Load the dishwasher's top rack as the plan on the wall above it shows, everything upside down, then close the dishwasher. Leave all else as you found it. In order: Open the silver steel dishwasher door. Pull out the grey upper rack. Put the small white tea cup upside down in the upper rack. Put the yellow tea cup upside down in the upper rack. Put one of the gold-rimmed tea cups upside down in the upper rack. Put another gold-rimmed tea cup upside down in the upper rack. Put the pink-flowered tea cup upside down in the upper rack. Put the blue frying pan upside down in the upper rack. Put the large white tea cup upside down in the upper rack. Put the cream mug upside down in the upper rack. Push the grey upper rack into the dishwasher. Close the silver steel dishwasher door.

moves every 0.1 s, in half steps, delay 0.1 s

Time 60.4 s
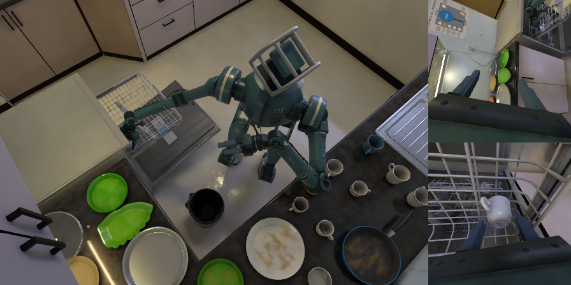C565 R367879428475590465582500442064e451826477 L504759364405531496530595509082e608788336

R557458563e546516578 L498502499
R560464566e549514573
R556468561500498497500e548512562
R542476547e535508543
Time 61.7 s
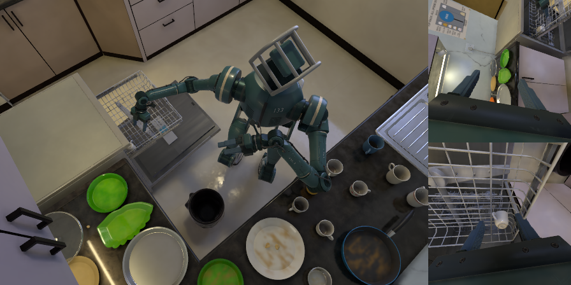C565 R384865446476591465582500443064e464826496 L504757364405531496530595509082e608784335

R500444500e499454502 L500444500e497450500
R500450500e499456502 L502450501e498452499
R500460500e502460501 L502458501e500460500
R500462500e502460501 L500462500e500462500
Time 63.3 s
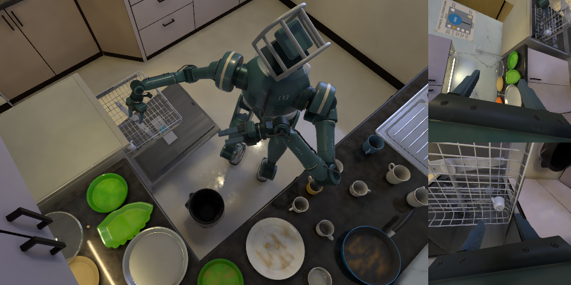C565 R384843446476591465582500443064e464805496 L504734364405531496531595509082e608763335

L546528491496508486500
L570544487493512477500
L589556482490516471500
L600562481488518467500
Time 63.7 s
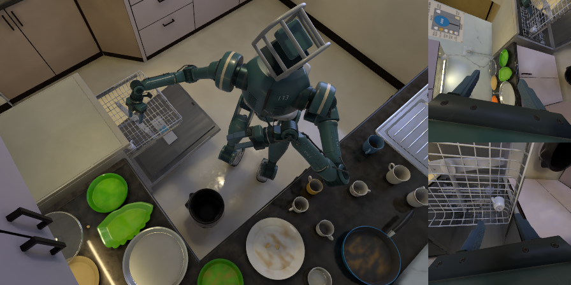C565 R384843446476591465582500443064e464805496 L516741361410543500543590502082e617763335

L606566480488518464500
L606566480489518463500
L607566478489518463500
L608568477489518463500
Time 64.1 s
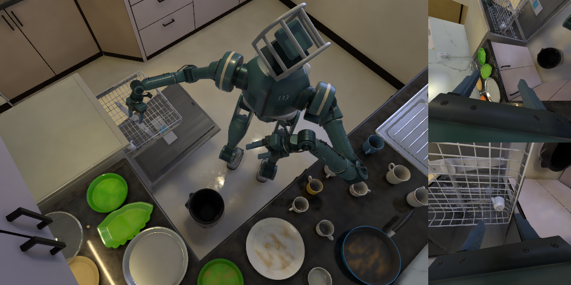C565 R384843447476591465582500443064e464805496 L540757356426567507565574486082e641765340

L610566478489518463500
L610566478489520463500
L610564478488520464500
L611564476488518464500
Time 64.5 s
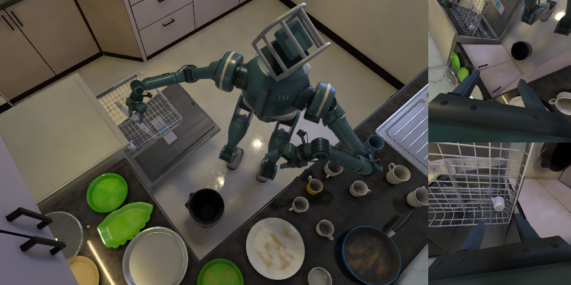C565 R384843447476591465582500443064e464805496 L561769352443582509578557472082e653765346

L611564476489518463500
L611564476489518463500
L610564475487518462500
L613562475487518462500
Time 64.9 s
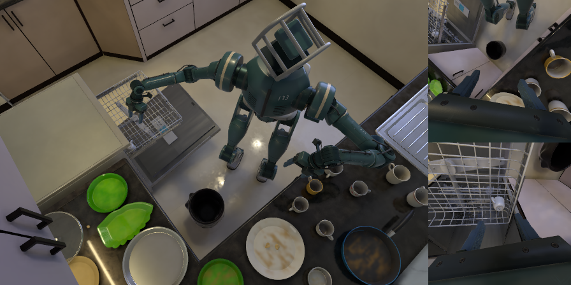C565 R384843446476591465582500443064e464805496 L584782347467594507584533457082e667763356

L610558475488518464500
L604556476488516467500
L585546481490514471500
L560532486493510479500
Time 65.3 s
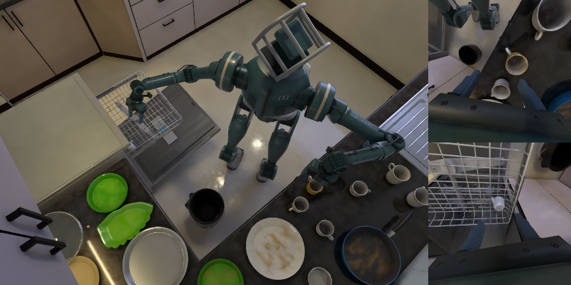C565 R384843447476591465582500443064e464805496 L608796342494600501583505444082e679758369

L535518492497506487500
L515506497
hold
hold
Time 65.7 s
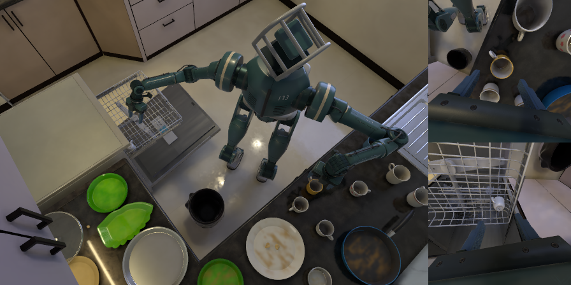C565 R384843447476591465582500443064e464805496 L612798341499600500581500442082e680756371

hold
L501510498
L503524497498502499500
L505542497
L505554497500504500500
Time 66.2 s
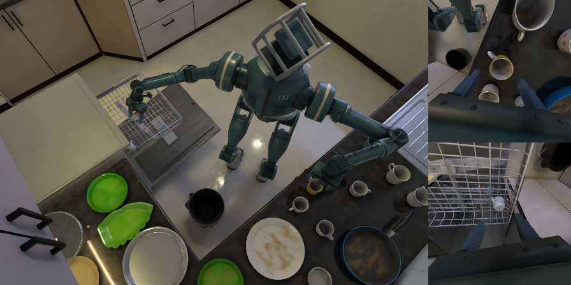C565 R384843447476591465582500443064e464805496 L613801340500600499581500441082e681756372

L504558498
L504556498500502500500
L503550500
L500542500
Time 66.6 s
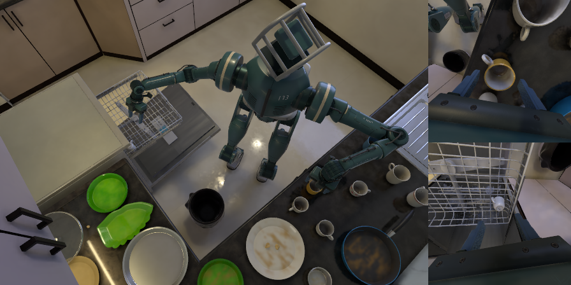C565 R384843446476591465582500443064e464805496 L613813340500600500580500440082e681757373

L500530500
L500520500
hold
hold
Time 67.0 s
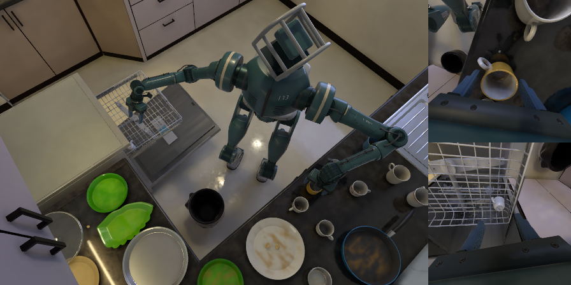C565 R384843446476591465582500443064e464805496 L613819340499600499580500440082e681758373

hold
L500500500500500500460
L500500500500500500460
L500500500500500500460
L500500500500500500460
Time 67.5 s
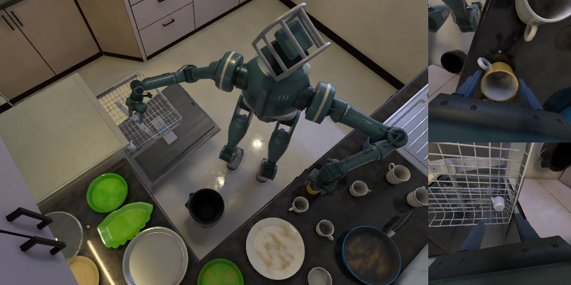C565 R384843446476591465582500443064e464805496 L613819340499600499580500440065e681758373

L500500500500500500490
L500500500500500500490
L500500500500500500490
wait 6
L503500500
hold
hold
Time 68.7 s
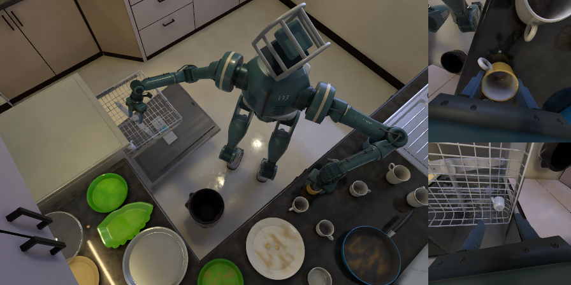C565 R384843446476591465582500443064e464805496 L613819340499600499580500440063e681758373

hold
R511494486493494502520 L500486500
R526486467485488506500 L500468500
R546478442475478508500 L498442499
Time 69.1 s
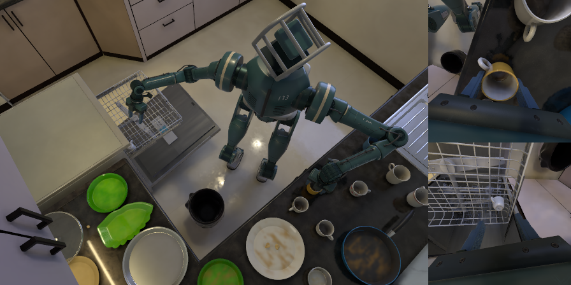C565 R385842444476589462584499445071e467806496 L614817340499600499580500440063e682757373

R561470421466468511500 L497422500
R573462410459462513500 L494412501
R578458403456458513500 L489412501500500503500
R580458403456458513500 L463430501502500510500
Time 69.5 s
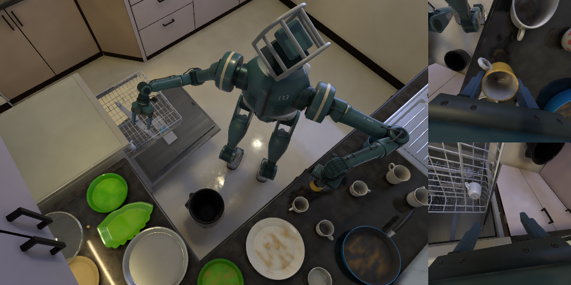C565 R396836430480577440593495463084e473812495 L613803340500600499580500440063e681756373

R582458404456458513500 L433454503506502518500e469522455
R584456406455458515500 L402480504508504525500
R584456406455458515500 L381496504509504530500
R584456408456458513500 L370506506512504533500
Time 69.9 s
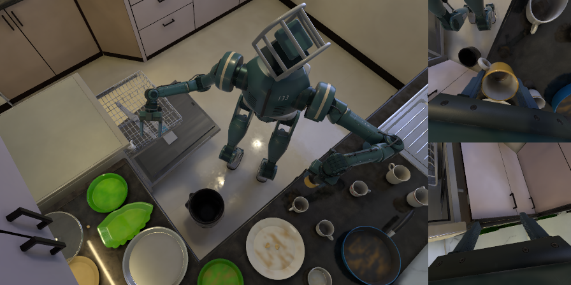C565 R414827410496552415600499495084e480819489 L601793340488599503578511439063e675760364

R585458414456458513500 L370506506511504534500
R588456416456458513500 L367506506511504534500
R586456418456460513500 L367504506511504534500
R587458421456458513500 L368504507511502534500
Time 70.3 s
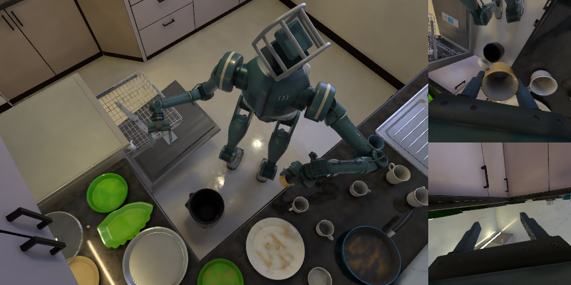C565 R434817388524520405595514527084e485825475 L569794342463592513569537438063e656773350

R587460424456458513500 L370504506510502536500
R587460426457458515500 L370504506510504536500
R587460426457460515500 L371504504510504536500
R586460428456460513500 L371504504508502535500
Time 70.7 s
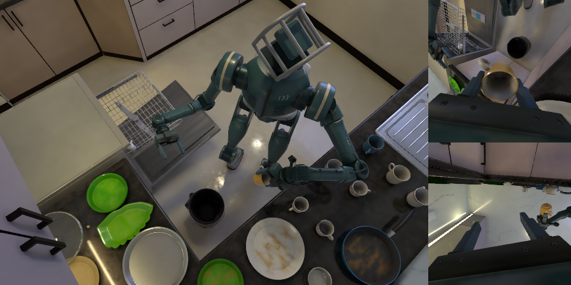C565 R451810374548497412583532545084e485827463 L545794343444580520558555440063e644780346

R586462428457460515500 L371502504509502533500
R582464433459460513500 L370502506511504534500
R573468441463464511500 L373504505510504536500
R555478457472474509500 L378504505509502533500e419534515
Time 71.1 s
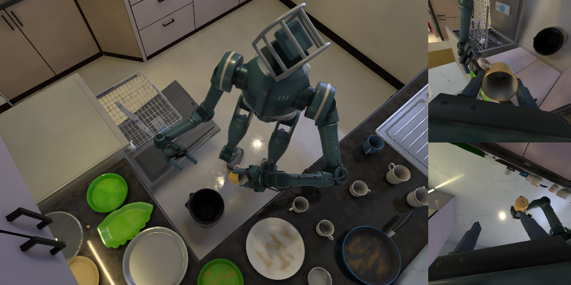C565 R469802358573479435564556553084e484825444 L518794345427563528540572444063e625790345

R535486472484484507500 L389502504509502530500
R516494487492492504500 L416500502507500523500
L443502501503500515500
L474502497501498508500
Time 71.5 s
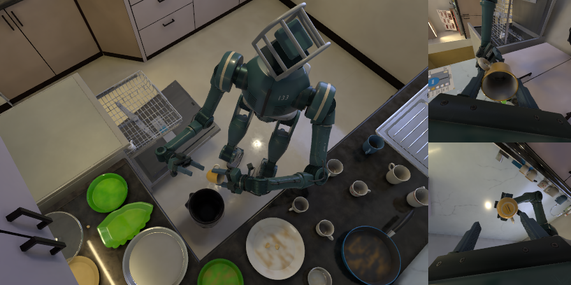C565 R477798351582474450553567552084e483821433 L494794346416543534522583449063e607796348

hold
hold
L500500500
R503500500
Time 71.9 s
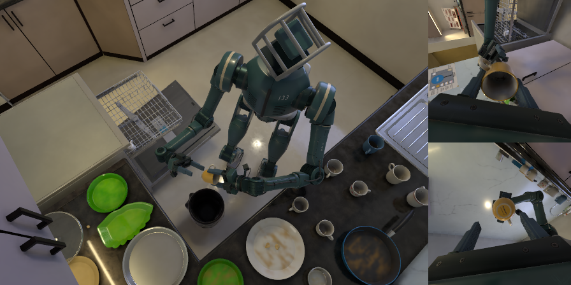C565 R477798351582474449553566552084e483821433 L492794346415541533520584449063e606797349

R513500497
R525500492
R540498486
R551496482
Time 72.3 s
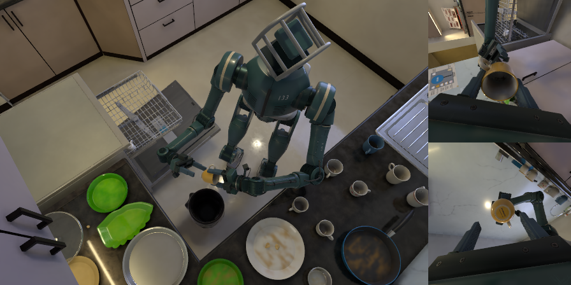C565 R481798350582474449553566552084e484822433 L491794346415541533520584449063e606797349

R550492479
R544488477
R535490479
R524492486
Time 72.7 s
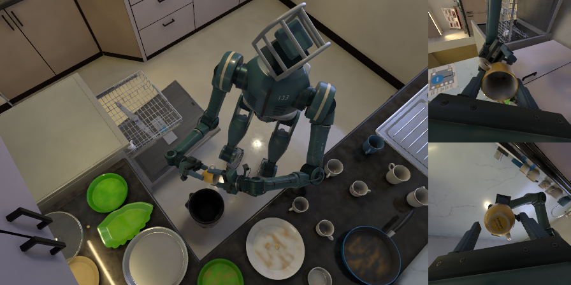C565 R492796345582474449553566552084e491823431 L491794346415541533520584449063e606797349

hold
hold
R500500500
R500500500500500500460
R500500500500498500460
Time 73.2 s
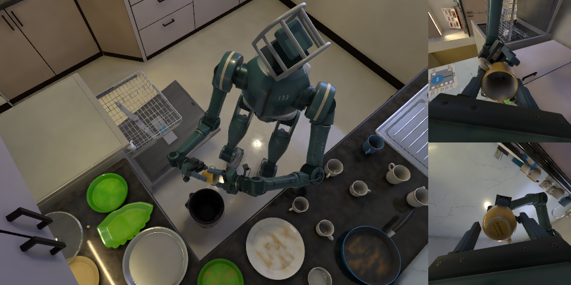C565 R493796344582474449553566552084e492823431 L491794346415541533520584449063e606797349

R500500500500498500460
R500500500500500500460
R500500500500502500460
R500500500500500500490
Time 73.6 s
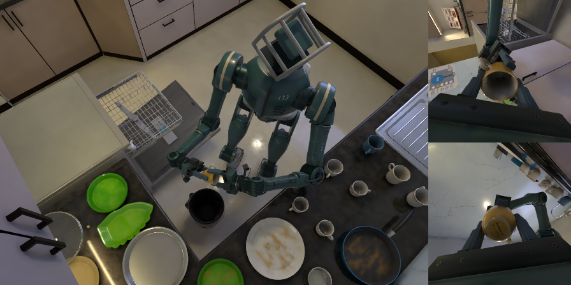C565 R493796344583474450553566553061e492823431 L491794346415541533520584449063e606797349

R498500499500500500490
R500500500500500500490
hold
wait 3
L500500500500502500521
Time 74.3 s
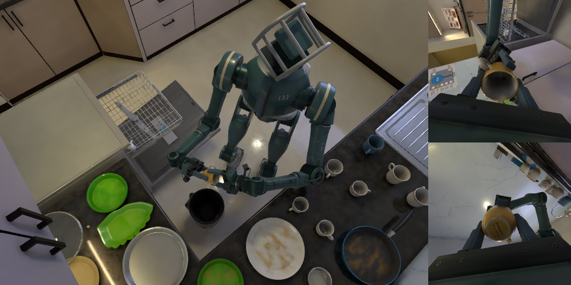C565 R493796344582474450553566553060e492823431 L491794346415541533520584449063e606797349

hold
hold
hold
hold
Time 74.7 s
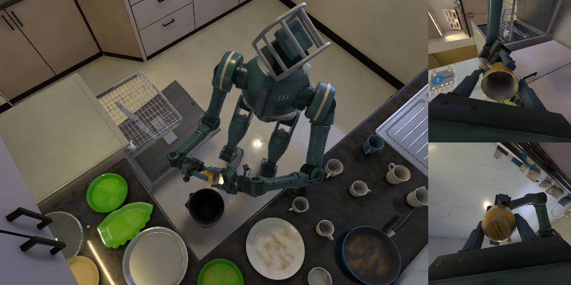C565 R493796344582474450553566553060e492823431 L491794346415541534520584449084e606797349

hold
L507496498
L516490493
L535484485
R497500500 L554476477500498500500
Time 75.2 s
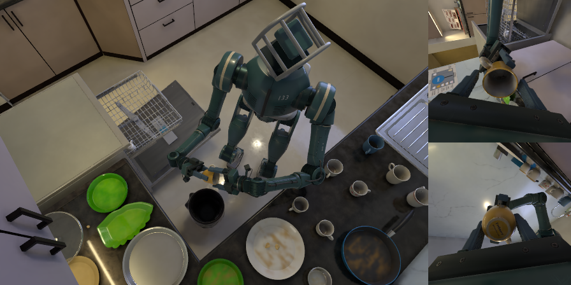C565 R493796344582474450553566553060e492823431 L494793345415541534520584449084e607797348

R488506508505502504500 L574476472497496495503
R474518520511504512500 L590482467493492487500
R454534538518506519500 L603496467489486476500
R435548553526510528500 L614508466486482466500
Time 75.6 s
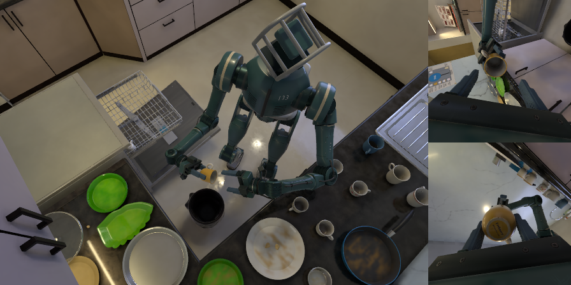C565 R489799347583481447550566555060e490824433 L511789339417547528528580447087e619794346

R421558563532512533500 L623516465483478461500
R413560566532512536500 L626520465481476459500
R411562569532510536500 L626520465481476459500
R411562569535510536500e447480560 L627518466481478459500e580448513
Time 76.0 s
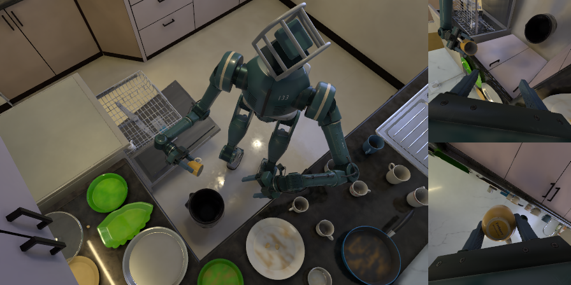C565 R470812363577519439538563568060e475822450 L540793330433574505560558445087e643783347

R410562571535512536500 L628518465483478458500e574448516
R408560573534512538500 L631516464483476458500
R408562573534512538500 L630516466481476459500
R408560573535512536500 L630514466481476459500
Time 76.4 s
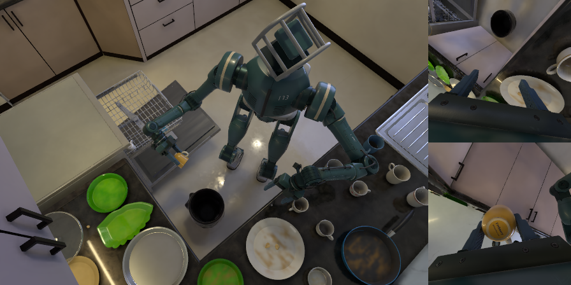C565 R450825378562553443528553580060e465816463 L567796323458589484582530451087e658773351

R406560576535512536500 L623514468483478461500
R406558576534512538500 L607510473485480465500
R406558576534512538500 L578508480489486473500
R406558576534512538500 L546504488494492485500
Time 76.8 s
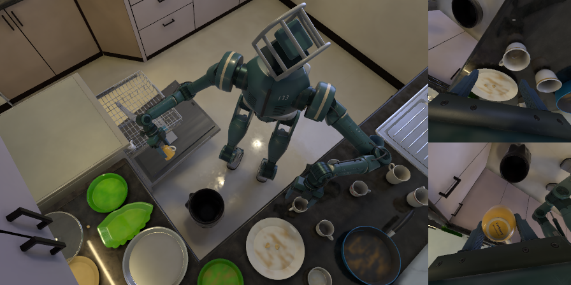C565 R433836393543578454524540589060e459811471 L587798318482594470592505461087e666768356

R405556577534512538500 L521502493498496493500
R405554577534512538500 L507502498
R403554579535512536500e487478520
R405554580535512536500
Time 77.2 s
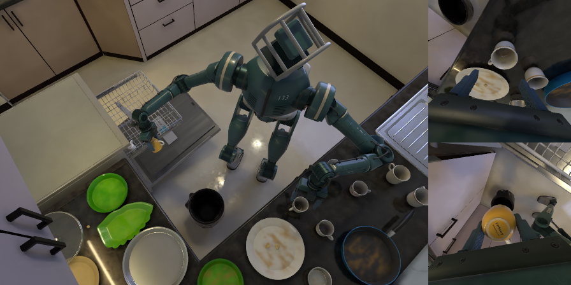C565 R412848409516595473523523595060e454804479 L592799316487594468593500464087e668767358

R406552579532512536500
R406550579532512536500
R412552571529512534500
R422556555523508526500
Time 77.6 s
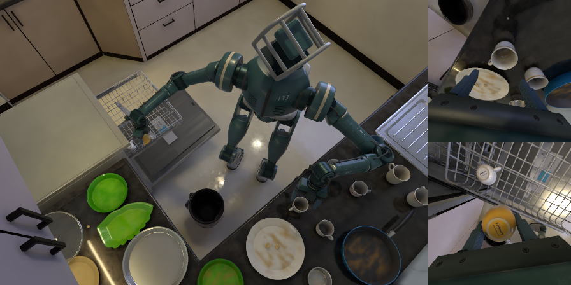C565 R392859426489599497527506596060e452800481 L592799316487594468593500464087e668767357

R439560538513506516500
R454562522507502508500
R468554511
R479540504499500502500
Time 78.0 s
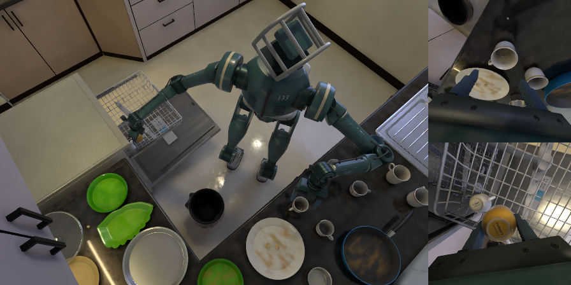C565 R380871434480598507530499595060e450800475 L592799316487594468593500464087e668767357

R487522500
R496510499
hold
hold
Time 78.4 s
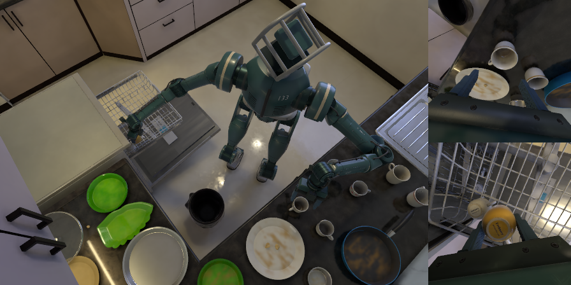C565 R378875435479598506530500595060e450801471 L592799316487594468593500464087e668767357

hold
R501506496 L502510501500506500500
R501514493 L504522501500510500500
R501526493 L506540502500516500500
R499536494 L506552502500518500500
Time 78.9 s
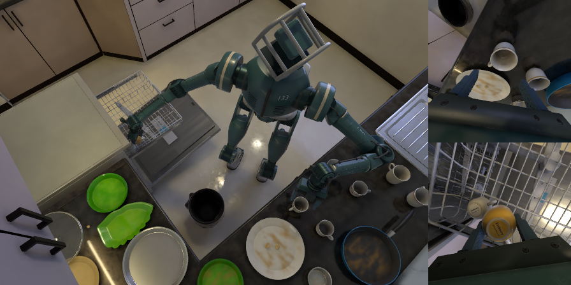C565 R378877434479598506530500595060e450802469 L592801317486594469592500460087e669767359

R499540494 L503556503500516500500
R498538496 L504554501498510499500
R498532499 L502548501
R501524498 L500542500
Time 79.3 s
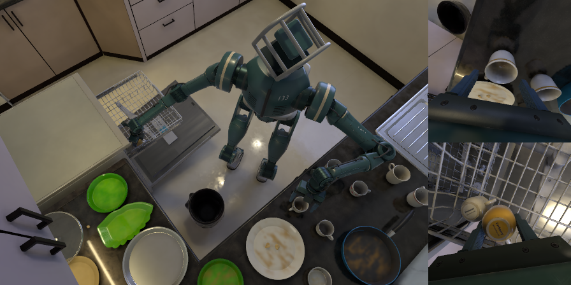C565 R378885433480598506530500595060e450803463 L593812317483594470587500450087e672768362

R500512500 L500530500
R500506500 L500520500
hold
L500504500
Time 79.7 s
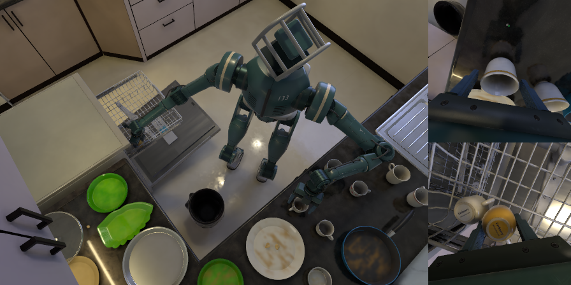C565 R378889433479598506530500595060e451804459 L593819317483594470587500450087e672770363

hold
R500500500500500500510 L502500501500500500460
R500500500500500500506 L502500501500500500460
L500500500500500500460
